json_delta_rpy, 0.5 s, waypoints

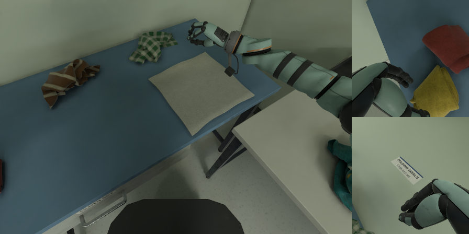R 657 -51 972, 48 69 -54, 13 55 82, 3, tips 13 31 104, 18 46 106, 3 48 106. L 134 609 907, -37 -44 -82, -53 -63 57, 55, tips 13 -5 104, 17 -73 105, 3 -74 105. Base. Head 0 48. Camera 168 2 1292, 51 0 -86, 0 -100 0

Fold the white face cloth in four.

{"right": {"position": {"x": 75.6, "y": -127.2, "z": 6.1}, "rotation": {"roll": -10.3, "pitch": 9.3, "yaw": -35.7}, "grip": 0.05, "thumb": {"thumb_x": 0.1, "thumb_y": 0.1, "thumb_z": 0.0}, "index": {"index_x": -0.1, "index_y": 4.0, "index_z": -0.1}, "middle": {"middle_x": -0.9, "middle_y": -0.3, "middle_z": 0.2}}, "left": {"position": {"x": -0.1, "y": 0.0, "z": 0.1}, "thumb": {"thumb_x": 0.1, "thumb_y": -0.2, "thumb_z": 0.3}, "index": {"index_x": 0.4, "index_y": -0.1, "index_z": 0.4}, "middle": {"middle_x": 0.0, "middle_y": -0.4, "middle_z": 0.2}}, "base": {"forward": 0.0, "left": -0.1, "turn_left": 0.0}}
